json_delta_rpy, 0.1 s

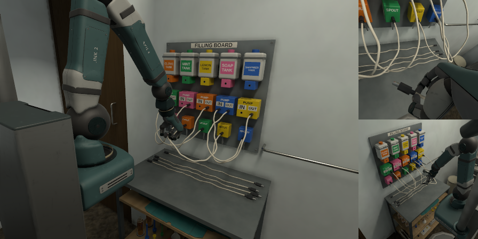R 401 -26 265, -5 46 -89, 59 -70 -40, 0, tips 18 35 106, 20 51 108, 6 45 63. Base. Camera -251 -489 591, 82 50 -28, 53 -85 3

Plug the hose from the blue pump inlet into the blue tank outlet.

{"arm": {"position": {"x": 0.0, "y": -13.7, "z": 18.8}, "rotation": {"roll": 0.3, "pitch": -0.8, "yaw": -3.5}}}
